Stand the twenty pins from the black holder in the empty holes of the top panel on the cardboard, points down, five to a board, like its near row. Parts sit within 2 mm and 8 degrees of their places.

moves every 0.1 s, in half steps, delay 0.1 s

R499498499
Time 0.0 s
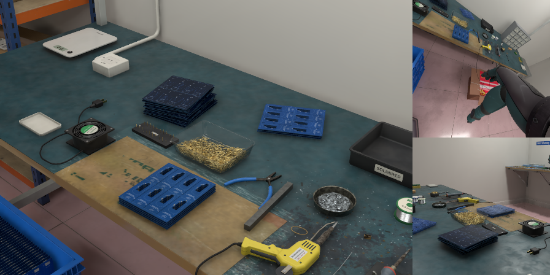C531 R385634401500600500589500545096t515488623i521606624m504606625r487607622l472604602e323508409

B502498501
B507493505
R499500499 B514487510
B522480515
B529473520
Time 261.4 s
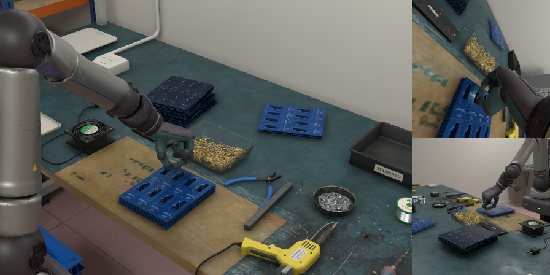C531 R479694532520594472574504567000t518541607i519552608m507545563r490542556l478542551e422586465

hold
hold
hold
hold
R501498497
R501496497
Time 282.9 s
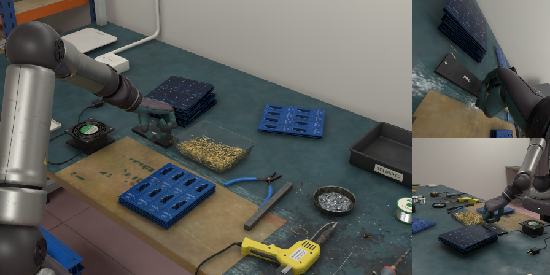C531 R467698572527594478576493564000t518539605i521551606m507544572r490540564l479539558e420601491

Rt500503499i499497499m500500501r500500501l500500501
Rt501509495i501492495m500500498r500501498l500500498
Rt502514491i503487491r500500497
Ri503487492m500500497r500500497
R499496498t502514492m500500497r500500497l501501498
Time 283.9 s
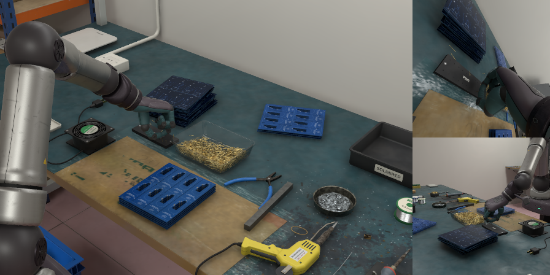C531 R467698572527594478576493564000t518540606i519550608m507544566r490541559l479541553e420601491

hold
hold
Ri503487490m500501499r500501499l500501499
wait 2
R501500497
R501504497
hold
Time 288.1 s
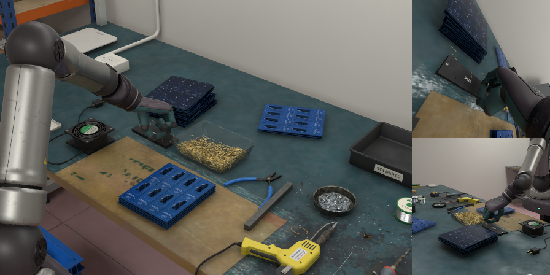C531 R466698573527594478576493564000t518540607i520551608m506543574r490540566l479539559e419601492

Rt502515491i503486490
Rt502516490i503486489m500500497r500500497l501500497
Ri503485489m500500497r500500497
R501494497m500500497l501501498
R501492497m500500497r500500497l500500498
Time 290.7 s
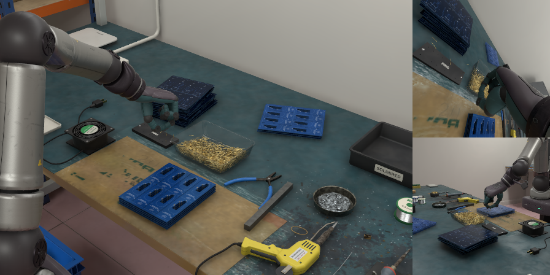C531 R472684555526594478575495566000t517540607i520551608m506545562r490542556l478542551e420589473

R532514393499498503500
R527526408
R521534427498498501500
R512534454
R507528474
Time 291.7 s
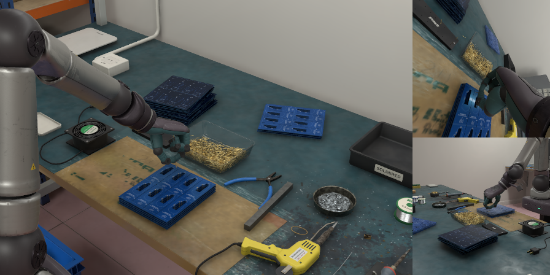C531 R478692536526594477574496567000t517540607i520551608m506545562r490542556l478542551e420586465

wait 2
R498498484502500506500
R497500471502500510500
R497500465503500514500
R498504467504500511500
R498504477503500507500
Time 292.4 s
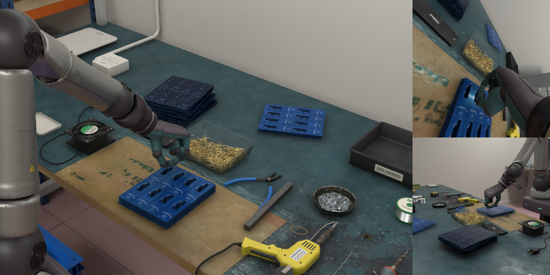C531 R477692532520596479574500567000t517540607i520551608m506545562r490542556l478542551e420584460

hold
R500502494
R499502496
R500504496
R499504498
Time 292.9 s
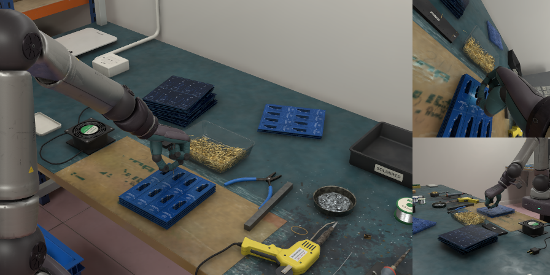C531 R477693530518596479574501567000t517540607i520551608m506545562r490542556l478542551e420584460

hold
hold
R501500497
hold
hold
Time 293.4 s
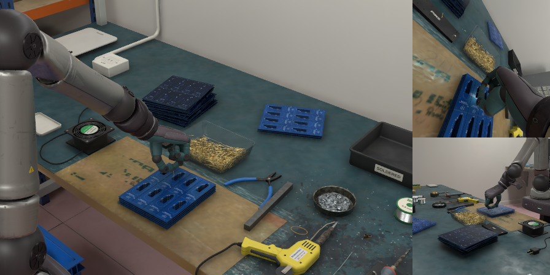C531 R477694530518596479574501567000t517540607i520551608m506545562r490542556l478542551e420584460

hold
R499500496
R499502496
R499504496
R499506498
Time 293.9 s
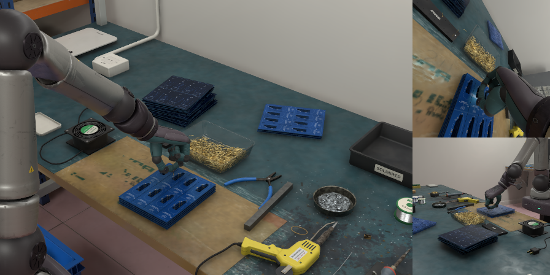C531 R476694530518596479574501567000t517540607i520551608m506545562r490542556l478542551e420584460

hold
hold
hold
hold
hold
Rt501508495i501492495
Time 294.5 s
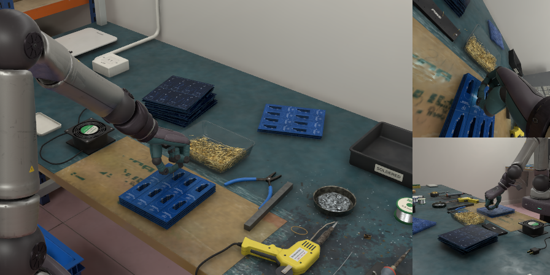C531 R476695530518596479574501567000t517540607i520551608m506545562r490542556l478542551e420584461

Rt501500500i500499500
Rt500498500i500502500
Rt500495500i499505500m500500501
Rt500494500i499510500m500499505r500498503l500499501
R501500497i498508500m500499506r500498506l501498505
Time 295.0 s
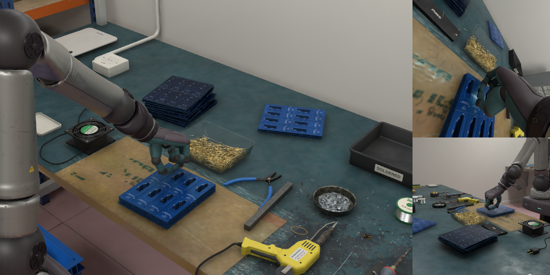C531 R476695530518596479574501567002t518534607i519558608m506545565r490541558l478541551e420584461

Rm500500506r500499505l500498504
Rm500500506r500500503l501498506
Rm500499505r500500502
Rm500499504r500500502l501500504
R499496498r500500502l500500502
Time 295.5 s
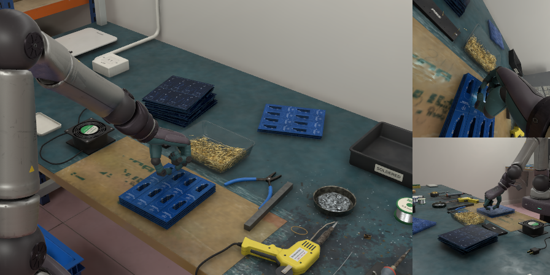C531 R477695530518596479574501567004t518533607i518561608m506543573r490540563l479539559e420584461

R499490498r500500502
R498480501r500500502
R500470504r500500502
R498458518501500497500
R497444537
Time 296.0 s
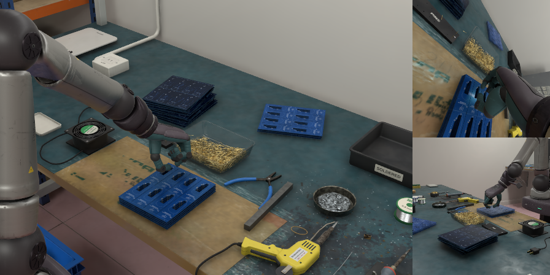C531 R476691531519596479574500567004t518533607i518561608m506543574r490540566l479539559e420584459

R494434562500502496500
R494428586500502496500
R493432605500502494500e514516548
R491442617500502494500
R492466623500502494500
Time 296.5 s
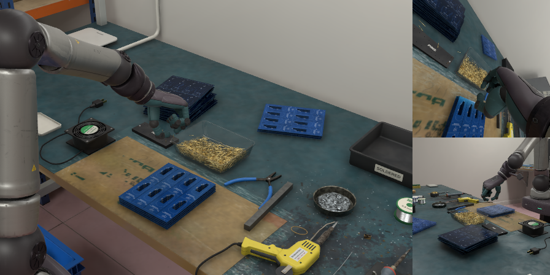C531 R475677550522595479575498566004t518533607i518561608m506543574r490540566l479539559e422586465

R491494626
R493532614500502496500
R494570595502502495500
R495592564502502493500
R497594537
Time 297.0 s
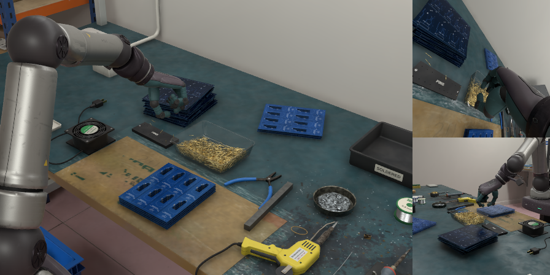C531 R474687574525594478576495565004t518533607i518561608m506543574r490540566l479539559e424597487

R498576516500500496500
R500556504
R500538500501500497500
R499526498
R499516498
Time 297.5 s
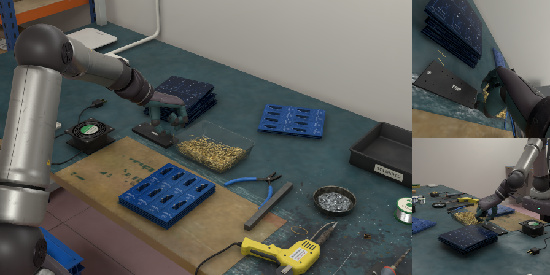C531 R473697576527594478576493565004t518533607i518561608m506543574r490540566l479539559e422603494

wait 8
R501498497
hold
hold
hold
Rt500505500i501494500
hold
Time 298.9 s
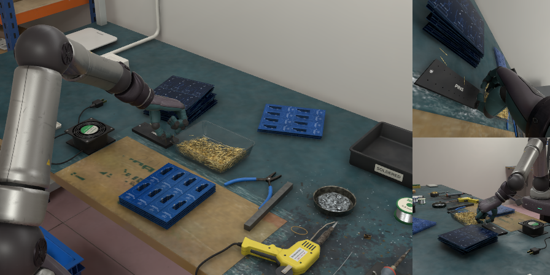C531 R474698576527594478576493565003t518534607i518560608m506543574r490540566l479539559e422603494

Ri501494500
Ri501494499
hold
Rt500502499
Rt500504500i500499500
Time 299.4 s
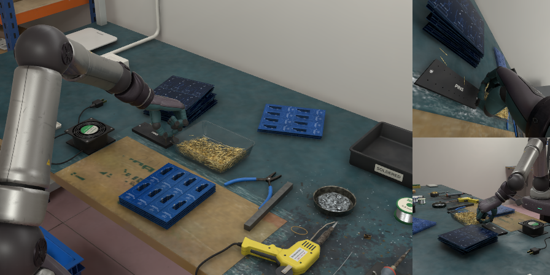C531 R474698576527594478576493565000t518538607i520551608m506543574r490540566l479539559e422603494

hold
Rt500502500
Rt501504496i501494496m500500499r500500499l500500499
Rt501510492i502489492m500500497r500500497l501500497
Rt502515490i503484489
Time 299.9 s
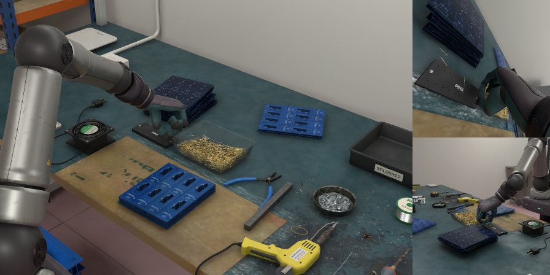C531 R474698576527594478576493565000t518540606i520551608m506543573r490540565l479539558e422603494

Rt502512493i502488492
Rt501504498i501496498m500500501r500500501l500500501
Rt500499500i500501500m500500502r500500502
Rt500497500i500504500
Rt500492502i499510500l500500501
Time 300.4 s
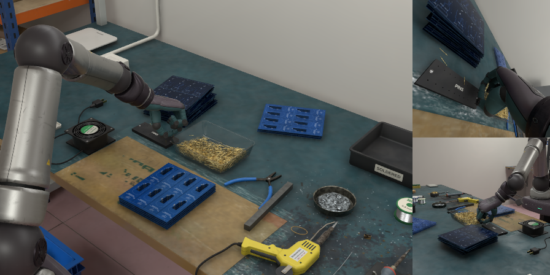C531 R474698576527594478576493565000t518538607i520553608m506543573r490540565l479539558e422603494

Rt500495500i499509500m500500501r500500501l500500501
Rl500500501
Ri499502500l500500501
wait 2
R499496498
R499492496
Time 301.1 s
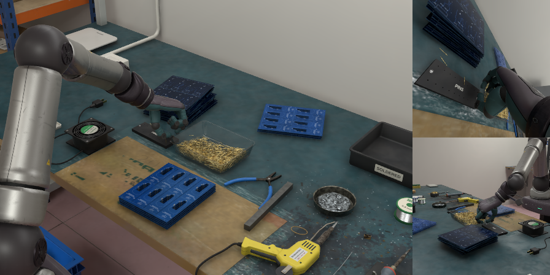C531 R474698576527594478576493565004t518533607i518561608m506543574r490540566l479539559e422603494

R496490495
R496490495
hold
hold
R501498497
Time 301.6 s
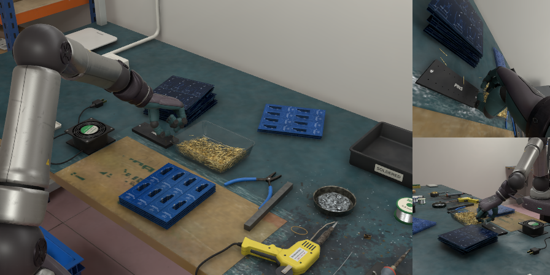C531 R473697576527594478576493565004t518533607i518561608m506543574r490540566l479539559e422603493

hold
hold
hold
R502504499
R504508500
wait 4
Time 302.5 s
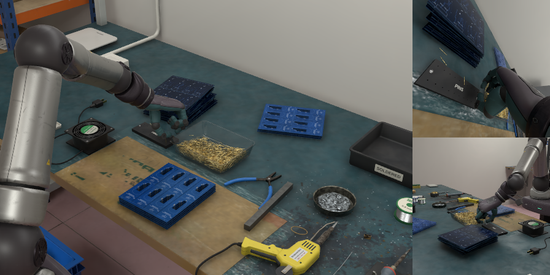C531 R474698576527594478576493565004t518533607i518561608m506543574r490540566l479539559e422603494

hold
Rt500505500i500495500
hold
Ri501495500
Ri501495500
Ri501495500
Rt500497499i500499499
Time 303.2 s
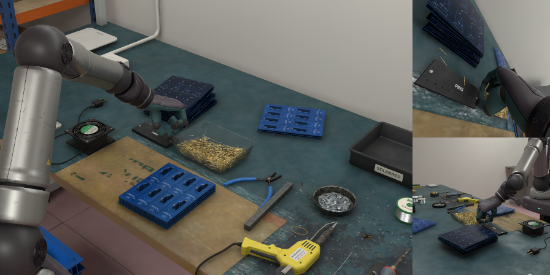C531 R474698576527594478576493565000t518539607i519553608m506543574r490540566l479539559e422603494

Rt500503497i500495497r500500499l500500499
Rt501509495i501491494m500500497r500500497l501500498
Rt502515492i503486492l501500497
Rt502512494i502489494m500500497r500500497
Rt501507497i499494497m500500497r500500497l501501497
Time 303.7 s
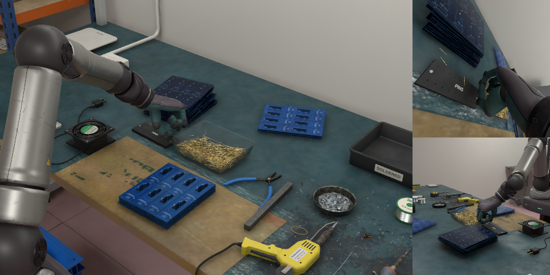C531 R474698576527594478576493565000t517540605i520549606m506543571r490540563l479539557e422603494

Rt501502499i500498499m500500497r500500497
Rt501500500i501500500m500500497r500500497l500500498
Rm500500497r500501498l500500498
Rt501500500i500501500m500500499
Rt500497500i499505500m500500503r500500502l500500502
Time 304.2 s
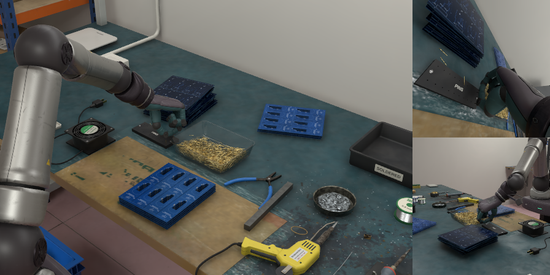C531 R474698576527594478576493565000t517539606i520551607m507544566r491540559l479540553e422603494

Rt501493501i499509501m500500506r499500504l500500505
Rt500493501i498510501m500500506l500499505
Rm500500505r500500502
R499498498i499503500r500500502l500500502
Rr500500502
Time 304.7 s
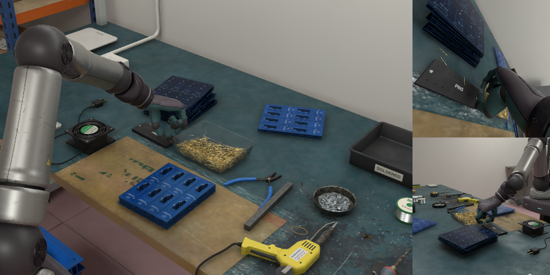C531 R474698576527594478576493565006t517532607i518562608m507543575r490540564l479539559e422603494

Rt500501500i500499500r500500502
R499496496
R498492494r500500501
R496490495
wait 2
R501496497
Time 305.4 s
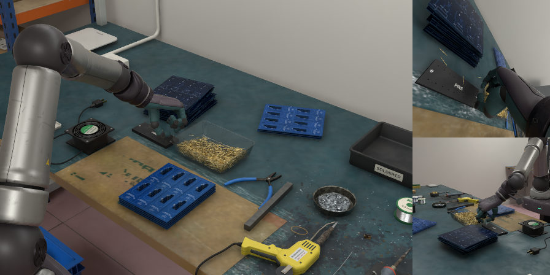C531 R473697576527594478576493565004t517533606i518561608m507543575r490540566l479539560e422603493

hold
hold
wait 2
R500504500
R501508502
R501508502
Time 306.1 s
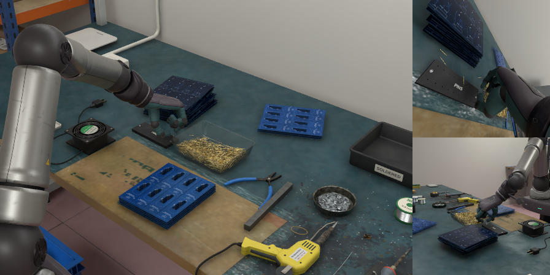C531 R473698576527594478576493565004t517533606i518561608m507543575r490540566l479539560e422603494

hold
hold
R501498497
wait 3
Rt500504500i500494500
hold
Ri501494500
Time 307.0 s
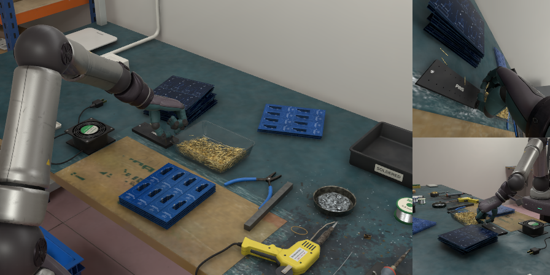C531 R473699576527594478576493565000t517536607i518556609m507543575r490540566l479539560e422603494

Rt500502500i501494499
hold
Rt500502500
Rt500502500
Rt500504500
Rt500505500
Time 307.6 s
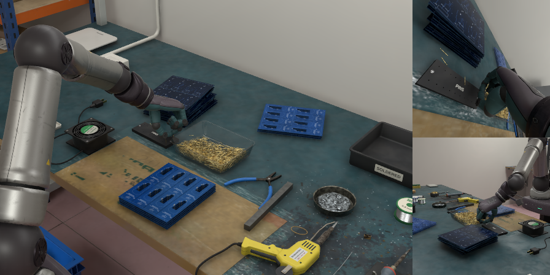C531 R473699576527594478576493565000t517539607i519552608m507543575r490540566l479539560e422603494

Rt500502499i500497499m500500499
Rt501502498m500500497r500500498l500500498
Rt502507495i502491495r500500497
Rt502509494i502491494m500500497l501500497
Rt501507496i501494496m500500497r500500497
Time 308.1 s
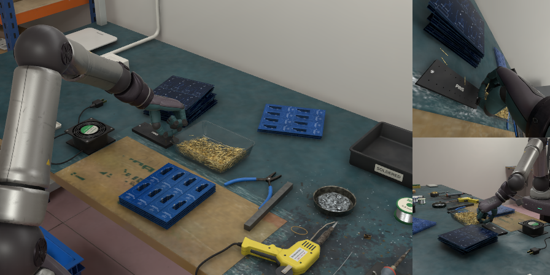C531 R473699576527594478576493565000t518540606i519550607m507543571r490540563l479539557e422603494

Rt501508495i501493495m500500497r500500497l501501498
Rt501509495i502492495m500500497r500500497l501501498
Rt501510494m500500497r500500497l500500498
Rt502511494i501490494m500500497l500500498
Rt503513492i503489492m500500497r500501497l500500498
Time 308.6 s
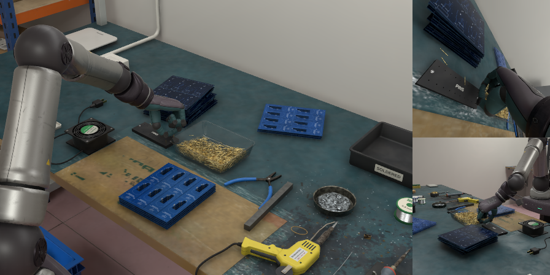C531 R473699576527594478576493565000t517541606i519550607m507543566r490540559l479540554e422603494

Rt503514491i503488491m500500497l500501498
Rt503515490i503487490m500501498l500501498
Rm500501498r499501499
Rl500501499
R499494498m500501499r500501499
R499490498r500502499
hold
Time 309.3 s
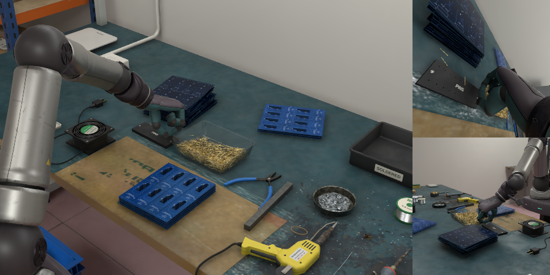C531 R473698576527594478576493565000t517541606i519550607m507545563r490542556l478542551e422603494

hold
R501498497
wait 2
Rt503514492i503488492m500500499r500501499l500501499
Rt502510493i502491493m500501498r500501498
Rt502506495i502496496m500500501r500499501l500499501
Rt501497498i500505499m499499507r500499504l501498505
Rt500491500i498512501m499499509r500499508l501497506
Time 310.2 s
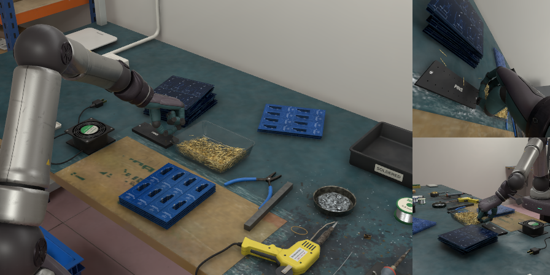C531 R473697576527594478576493565000t518539605i521553606m506545566r490543558l478541553e422603494

Rt500490502i497512502r500498506l501498507
Rt500494502m500500506r500499503
Ri499502501m500499505r500500502
Rr500500502l500500501
Ri500499500
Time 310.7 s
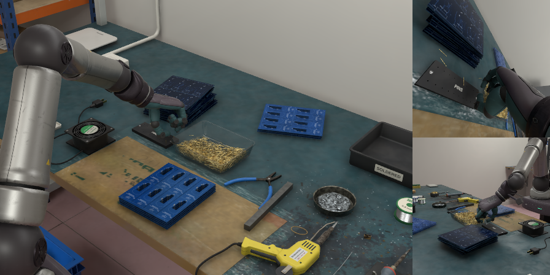C531 R473697576527594478576493565006t517532607i518563609m506543574r490541564l479539559e422603494

R499498496
R496496495t500501500i500499499r500499501
hold
Rr500499501
Rr500500501
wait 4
R503504497
R507508497
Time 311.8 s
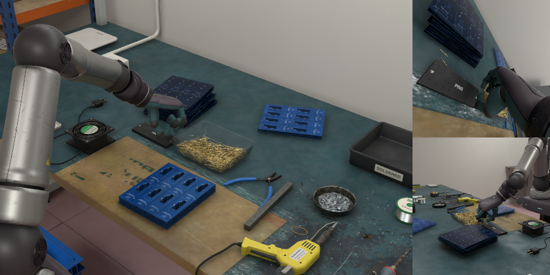C531 R473697576527594478576493565005t518533607i518562608m506543574r490540566l478539559e422603494

hold
hold
hold
hold
hold
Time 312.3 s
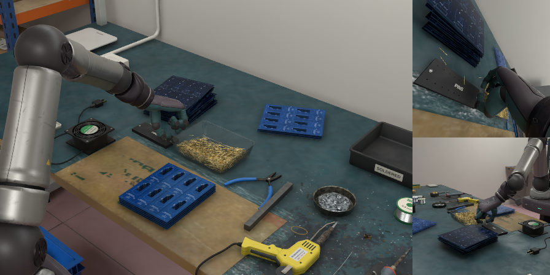C531 R474698576527594478576493565005t518533607i518562608m506543574r490540566l478539559e422603494

hold
Rt500504500i500496500
hold
Ri500496500
Rt500502500i501496500
Ri501496500
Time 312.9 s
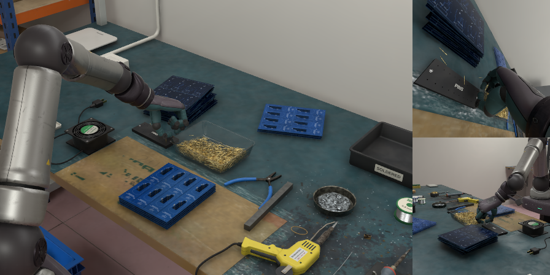C531 R474698576527594478576493565000t518537607i518558608m506543574r490540566l478539559e422603494

Rt500496500i501496500
Rt500496500i500496500
Rt500502498i500498498m500500499r500500499
Rt500504500i500498500m501500500r499500500
Rt500504500m501500500
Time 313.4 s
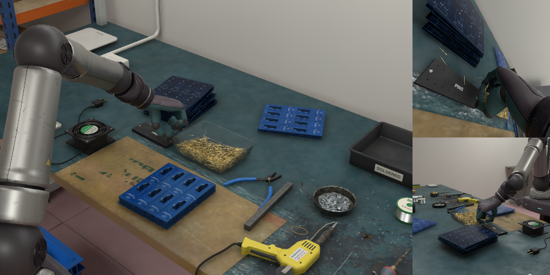C531 R474698576527594478576493565000t518536606i519553607m506543574r490540566l478539559e422603494

Rt500504501m500500501r500500501
Rt500504500m499500500
Rt500505500
Rt501504497i501494497m500500499r500500499
Rt500501498i500496498m500500497r500500497l501500497
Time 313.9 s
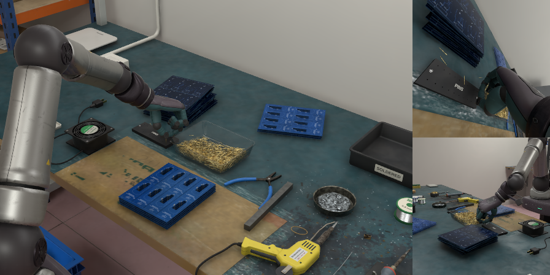C531 R474698576527594478576493565000t517541607i519553609m506543574r490540566l478539559e422603494

Rt501506495i502491494
Rt502513492i503487491m500500497r500500497
Rt502516490i503486490m500500497r500500497l500500498
Rm500500497r500500497l501500498
Rm500500497r500500497l501501498
